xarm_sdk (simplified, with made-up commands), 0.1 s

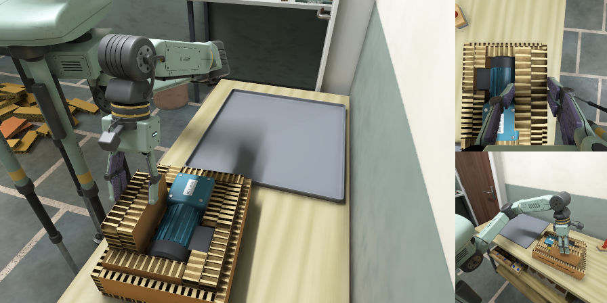R 436 -480 1068, -5 -31 -95, -99 17 0, 58. Base. Camera 630 -869 1490, -4 77 -63, 100 4 0
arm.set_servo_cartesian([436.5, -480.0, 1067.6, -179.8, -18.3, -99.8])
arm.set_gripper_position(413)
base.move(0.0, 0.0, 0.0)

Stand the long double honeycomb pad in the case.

arm.set_servo_cartesian([436.5, -480.0, 1038.6, -179.9, -18.3, -99.8])
arm.set_gripper_position(377)
